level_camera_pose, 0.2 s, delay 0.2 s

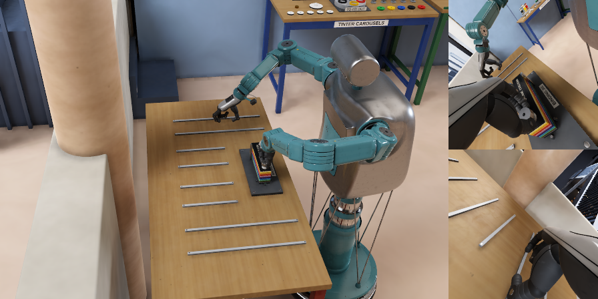R 40 1248 1824, 0 100 0, -99 0 -14, 32, tips 15 14 109, 16 79 110, 6 43 74. L 198 1223 1508, 0 100 0, 22 -1 -98, 21, tips 16 -28 124, 21 -64 125, 4 -64 125. Base. Camera 1333, 2 61 79, 100 -2 0
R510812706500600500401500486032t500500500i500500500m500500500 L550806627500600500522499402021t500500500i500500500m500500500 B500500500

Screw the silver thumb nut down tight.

Ri500501500 L550806627500600500457500410006t499485496i500506498m500505498
